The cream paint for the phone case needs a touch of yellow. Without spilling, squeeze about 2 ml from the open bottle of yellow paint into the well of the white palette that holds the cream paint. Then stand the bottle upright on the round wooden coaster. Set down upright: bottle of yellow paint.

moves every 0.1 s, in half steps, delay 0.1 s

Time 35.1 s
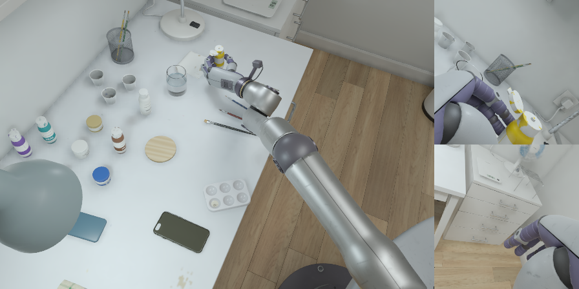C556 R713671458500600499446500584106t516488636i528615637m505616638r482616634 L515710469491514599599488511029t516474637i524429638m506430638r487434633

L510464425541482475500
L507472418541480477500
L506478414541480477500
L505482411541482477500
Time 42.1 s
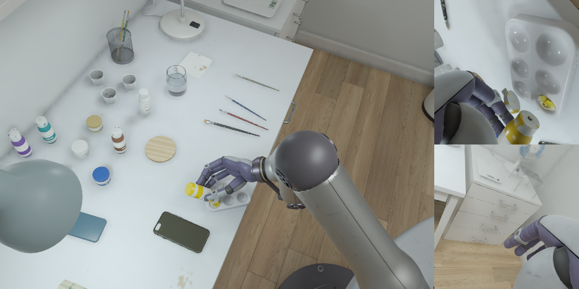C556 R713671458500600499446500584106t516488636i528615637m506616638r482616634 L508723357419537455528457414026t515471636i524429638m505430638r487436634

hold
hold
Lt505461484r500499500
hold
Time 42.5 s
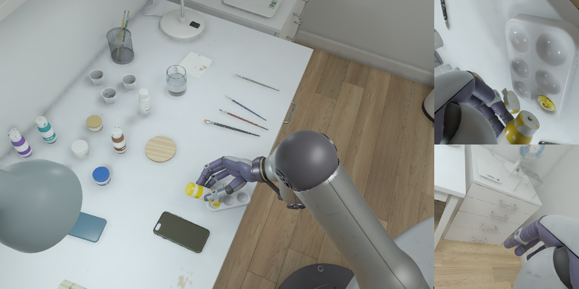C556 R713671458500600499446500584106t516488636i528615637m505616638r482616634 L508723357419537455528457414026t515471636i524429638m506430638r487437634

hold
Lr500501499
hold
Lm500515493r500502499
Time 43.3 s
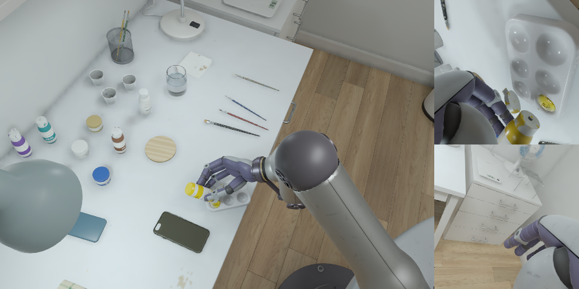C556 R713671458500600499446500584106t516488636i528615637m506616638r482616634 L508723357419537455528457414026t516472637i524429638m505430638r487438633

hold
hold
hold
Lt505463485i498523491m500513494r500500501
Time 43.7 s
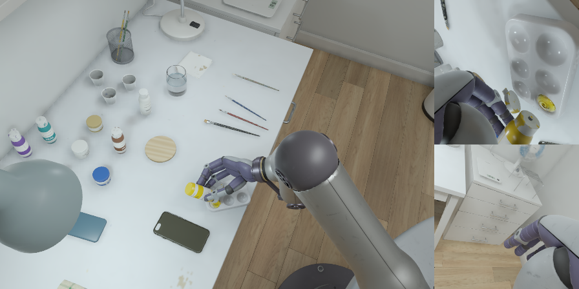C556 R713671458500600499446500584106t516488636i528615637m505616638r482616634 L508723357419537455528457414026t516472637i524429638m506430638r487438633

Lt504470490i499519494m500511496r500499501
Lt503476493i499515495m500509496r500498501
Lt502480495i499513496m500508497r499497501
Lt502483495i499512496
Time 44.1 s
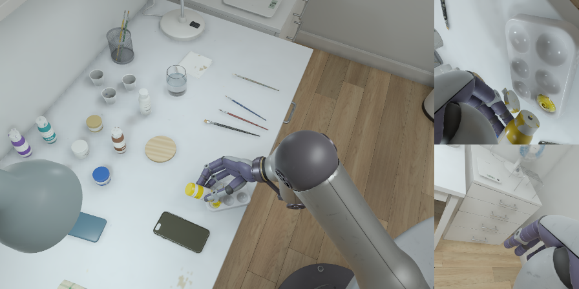C556 R713671458500600499446500584106t516488636i528615637m505616638r482616634 L508723357419537455528457414027t517472637i524428638m506430638r487437633

Lt502484496i499511497m500507497
Lt501485496i500510497m500506497r500502499
Lt501486497
Lt500486497i500509498m500505498
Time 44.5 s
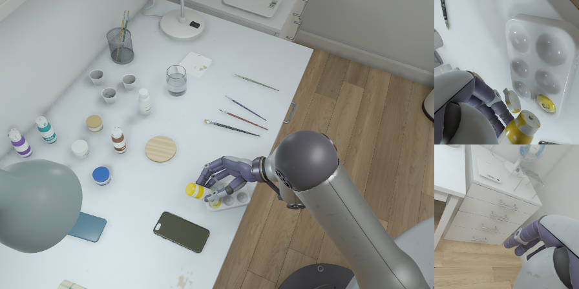C556 R713671458500600499446500584106t516488636i528615637m506616638r482616634 L508723357419537455528457414027t517473637i524429638m506430638r487436634

Lt500487498
Lt500487497
Li500508498
Lm500504499
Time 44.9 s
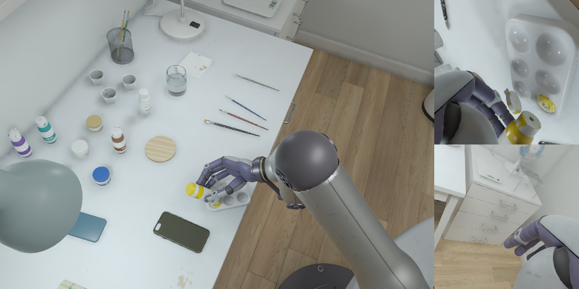C556 R713671458500600499446500584106t516488636i528615637m505616638r482616634 L508723357419537455528457414028t517474637i524429638m506430638r487437633

L502496502494502499500r500499500
L501492504488506498500
L501488506484508497500t500488498r500501500
L500486508478510498500r500501500
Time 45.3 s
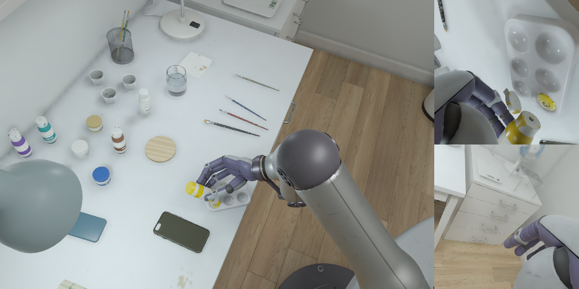C556 R713671458500600499446500584106t516488636i528615637m505616638r482616634 L508722358418536455525452416028t516474637i524429638m506430638r487436633

L502482511472512497500
L502480511470514496500
L502480513469516494500
L500482512469516494500
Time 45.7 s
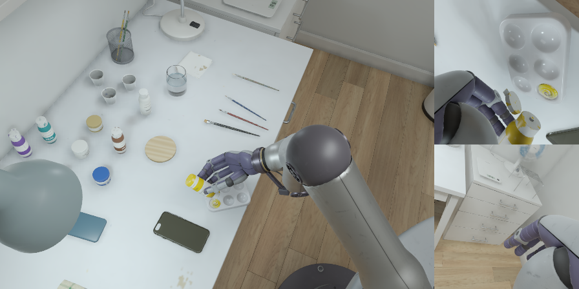C556 R713671458500600499446500584106t516488636i528615637m505616638r482616634 L508718360415528457516435426028t516474637i524429638m505430638r487437633

L500482512468516496500
L500484512466514496500
L500484512466514496500
L500484512468516496500
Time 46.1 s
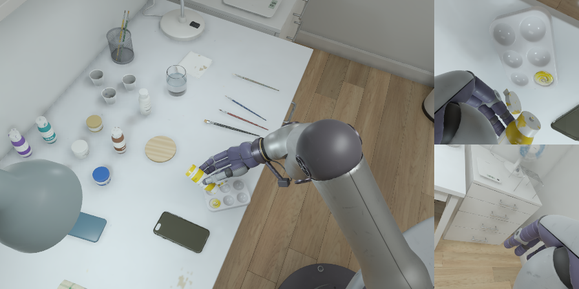C556 R713671458500600499446500584106t516488636i528615637m505616638r482616634 L508714363411522460505418443028t516474637i524429638m505430638r487437633

L500486512468516496500
L500486512466514496500
L497486514467514494500
L495488515467516494500
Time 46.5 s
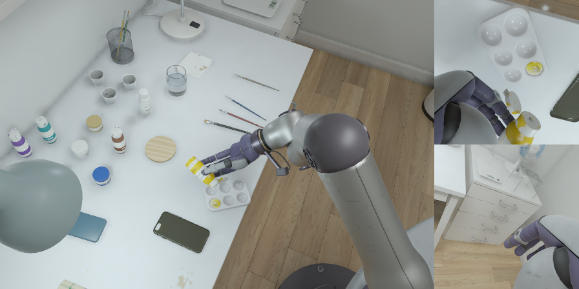C556 R713671458500600499446500584106t516488636i528615637m506616638r482616634 L507710366407516466497406465028t516474637i524429638m505430638r487437633

L495488515468516496500
L493488515468516496500
L491490515466516496500
L493490517466516496500
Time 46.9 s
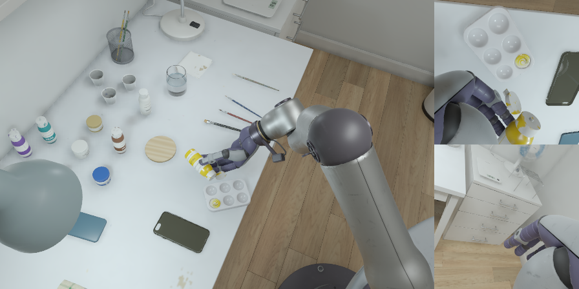C556 R713671458500600499446500584106t516488636i528615637m505616638r482616634 L506708369404513475490401490028t516474637i524429638m506430638r487437633

L491490517468514496500
L488492518468514496500
L486492518468516496500
L486492518466516496500
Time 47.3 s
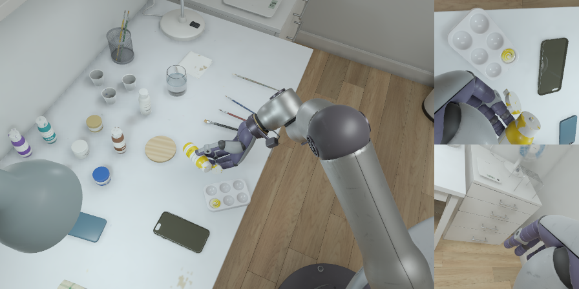C556 R713671458500600499446500584106t516488636i528615637m505616638r482616634 L503706373402511483487402516028t516474637i524429638m505430638r487437633

L486494518468516496500
L486496522468516496500
L482494521468516496500t502487497i500507498
L482496521466516496500
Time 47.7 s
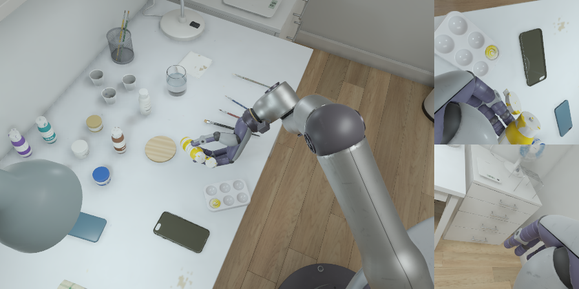C556 R713671458500600499446500584106t516488636i528615637m506616638r482616634 L499704379401512494487411543028t516474637i524429638m506430638r487437633

L480498521466514496500
L480498521468514496500
L478498520468516496500
L477500522468516496500
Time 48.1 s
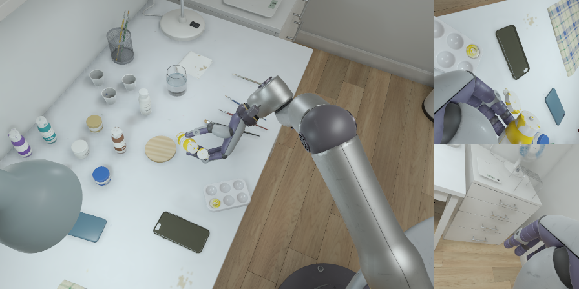C556 R713671458500600499446500584106t516488636i528615637m505616638r482616634 L495704383401514500489423563028t517474637i524429638m505430638r487437633

L476502522468516496500
L476504522466516496500
L476504522468516496500
L476506522468516496500
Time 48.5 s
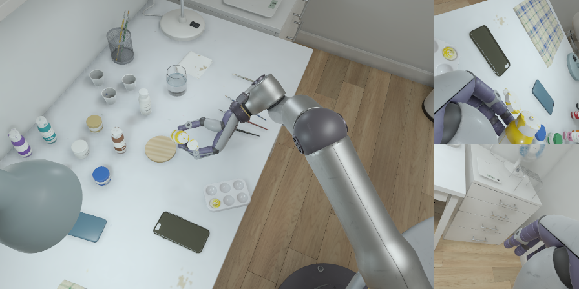C556 R713671458500600499446500584106t516488636i528615637m505616638r482616634 L490705388402519508495441581028t517474637i524429638m505430638r487437633

L476508520468516496500
L474510519468516496500
L474510519468516496500
L476514518468516496500
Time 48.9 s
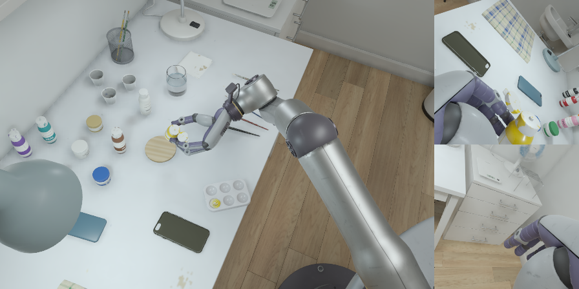C556 R713671458500600499446500584106t516488636i528615637m505616638r482616634 L484707392404526514504463593028t517474637i524429638m506430638r487437633

L477518516468516496500
L477520514468516496500
L481524513468516496500
L482528509468516496500
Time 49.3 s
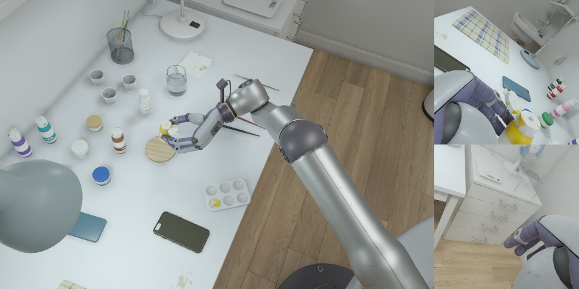C556 R713671458500600499446500584106t516488636i528615637m506616638r482616634 L479711396407533518514486598028t517474637i524429638m505430638r487437633

L484532507474512497500
L489534506482508499500
L493532505
L497528504498502500500
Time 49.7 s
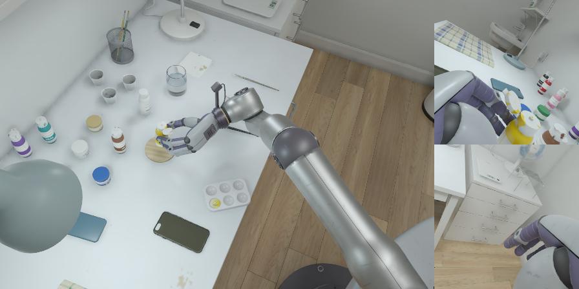C556 R713671458500600499446500584106t516488636i528615637m505616638r482616634 L476718397410539519522503598028t517474637i524429638m505430638r487437633

L500518502
L500506500
hold
hold
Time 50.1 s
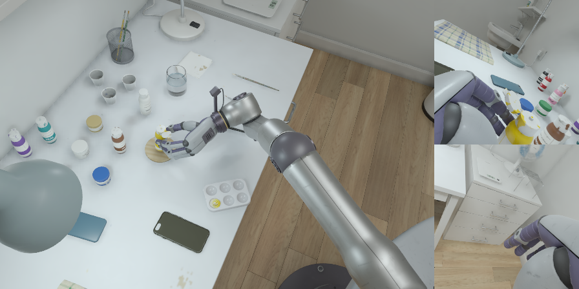C556 R713671458500600499446500584106t516488636i528615637m506616638r482616634 L476721398410539520522503597028t517474637i524429638m506430638r487437633

hold
L500504500
L500508500
L500510500
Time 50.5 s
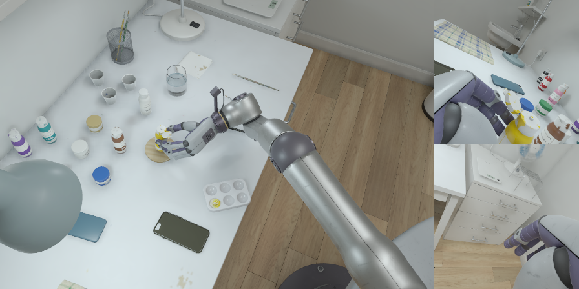C556 R713671458500600499446500584106t516488636i528615637m505616638r482616634 L476722398410539520522503597028t517474637i524429638m506430638r487437633

L500510500
L500512500
L500512500
L500500500
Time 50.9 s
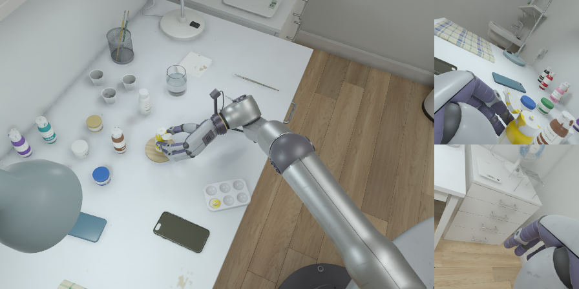C556 R713671458500600499446500584106t516488636i528615637m505616638r482616634 L476724398410538520522503597028t517473637i524428638m505430638r487437633

Lt499488498i500509498
hold
hold
hold
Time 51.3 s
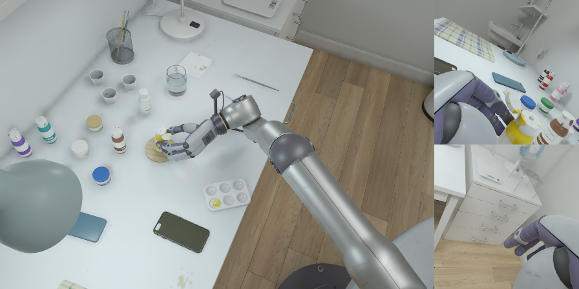C556 R713671458500600499446500584106t516488636i528615637m505616638r482616634 L476724398410539520522503597028t517474637i524429638m506430638r487437633

hold
Lt499488497i500507498m500503499
Lt500494499i500504499m500502499
Lt500501500i500499500m500499500
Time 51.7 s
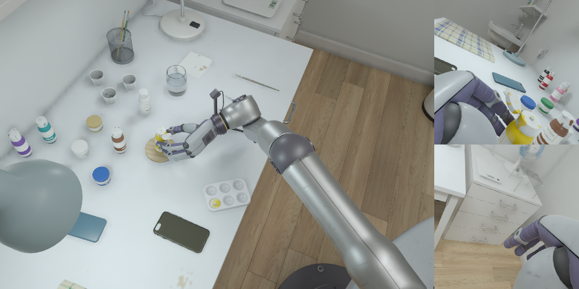C556 R713671458500600499446500584106t516488636i528615637m506616638r482616634 L476724398410539520522503597028t517474637i524429639m505430638r487437633

Lr500499500
Lt500502500i500498500m500498500r500498500
Lt500502500i500498500m500498500r500497500
Lt500503500i500497500m500496500r500496500
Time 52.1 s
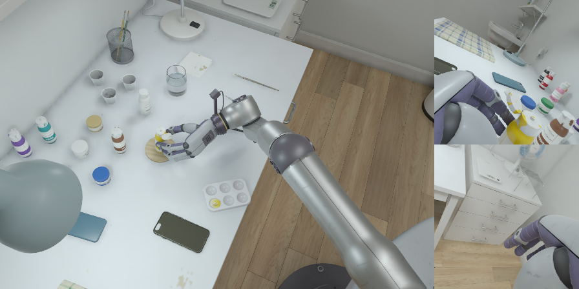C556 R713671458500600499446500584106t516488636i528615637m505616638r482616634 L476724398410539520522503597032t517476637i524427639m505428638r487436633

Lt500506500i501491500m500490500r499487500
Lt500510499i501487499m500486499r498481500
Lt500514499i502484499m500483499r498476500
Lt500510500m500488500
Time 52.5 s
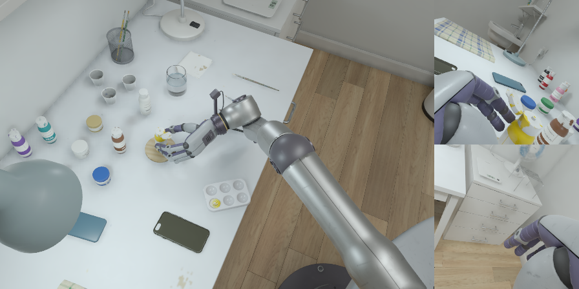C556 R713671458500600499446500584106t516488636i528615637m506616638r482616634 L476724398410539520522503597051t517484637i525416638m505416638r486420634

Lt500505500
hold
Lm500499500
hold
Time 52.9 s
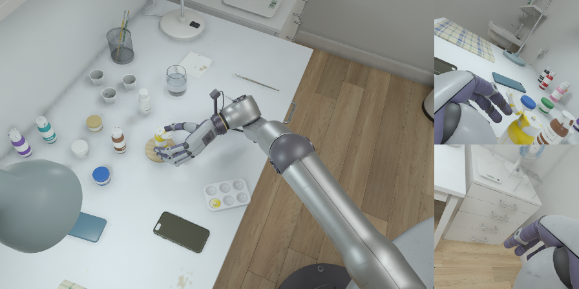C556 R713671458500600499446500584106t516488636i528615637m506616638r482616634 L476724398410539520522503597067t517491637i526407638m506407638r484407633

hold
L502500500
hold
L502500498
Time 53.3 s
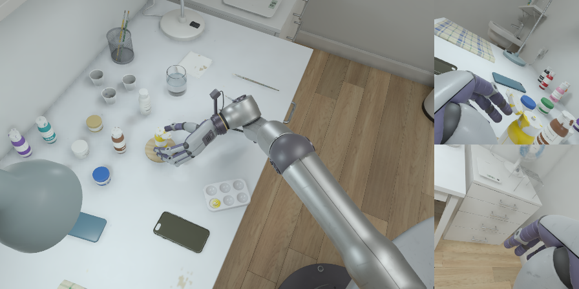C556 R713671458500600499446500584106t516488636i528615637m506616638r482616634 L477724398410539520522503597068t517491637i526407638m505407638r484407633

L507498497
L513496496
L523494494
L536490493
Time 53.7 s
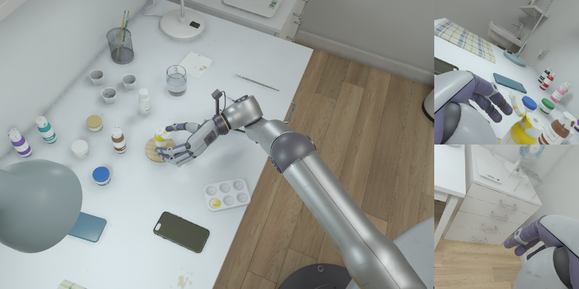C556 R713671458500600499446500584106t516488636i528615637m506616638r482616634 L480723397410539520523503597068t517491637i526407638m505407638r484407633

L547480489
L558470486
L561458487
L558452486
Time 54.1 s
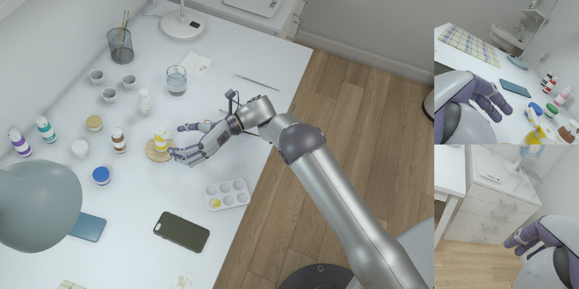C556 R713671458500600499446500584106t516488636i528615637m506616638r482616634 L490718395410539520523503597068t517491637i526407638m505407638r484407633

L547454489
L534464492
L519476495
hold
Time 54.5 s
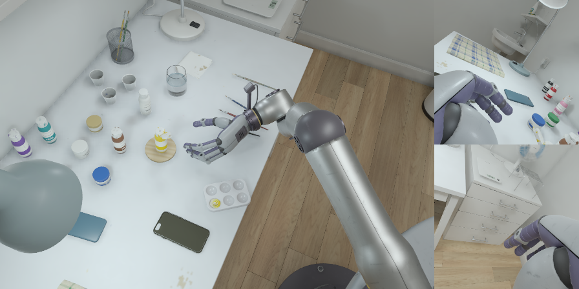C556 R713671458500600499446500584106t516488636i528615637m505616638r482616634 L499710393410539520523503597068t517491637i526407638m505407638r484407633

L502498500
hold
hold
hold
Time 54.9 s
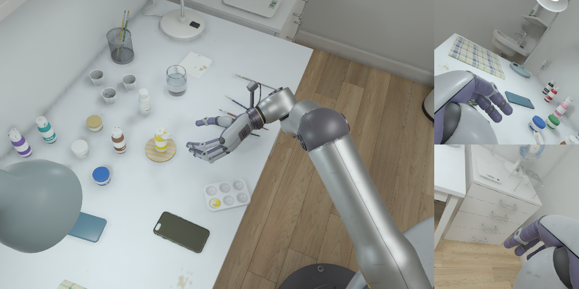C556 R713671458500600499446500584106t516488636i528615637m506616638r482616634 L500709393410539520522503597068t517491637i526407638m506407638r484407633

hold
hold
hold
hold
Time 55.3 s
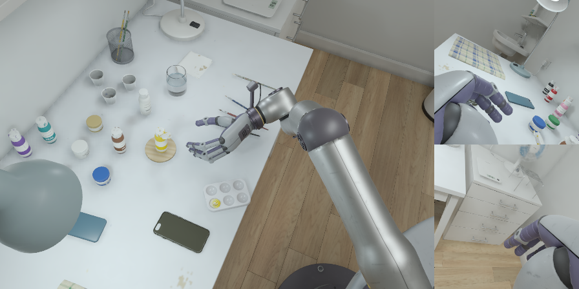C556 R713671458500600499446500584106t516488636i528615637m505616638r482616634 L500709393410539520522503597068t517491637i526407638m506407638r484407633

hold
hold
hold
hold
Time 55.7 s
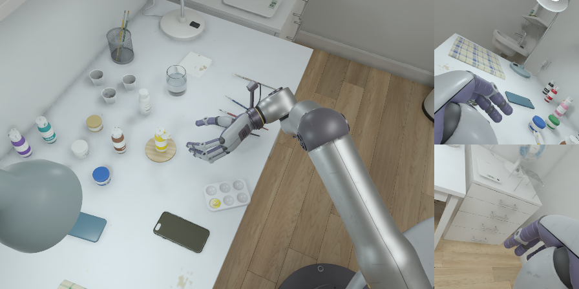C556 R713671458500600499446500584106t516488636i528615637m505616638r482616634 L500709393410539520522503597068t517491637i526407638m505407638r484407633

hold
hold
hold
hold
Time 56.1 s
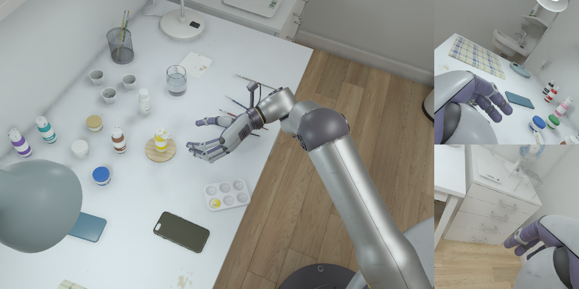C556 R713671458500600499446500584106t516488636i528615637m505616638r482616634 L500709393410539520522503597068t517491637i526407638m505407638r484407633

done
